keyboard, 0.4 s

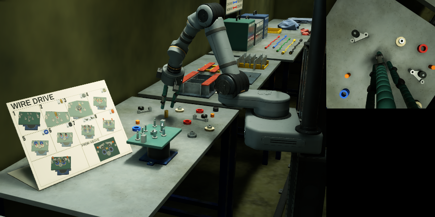R 19 630 2038, -16 92 37, 61 -20 77, 41. Base. Camera 699, 0 31 95, 100 -1 0

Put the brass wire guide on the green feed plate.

> a3 f1 q14
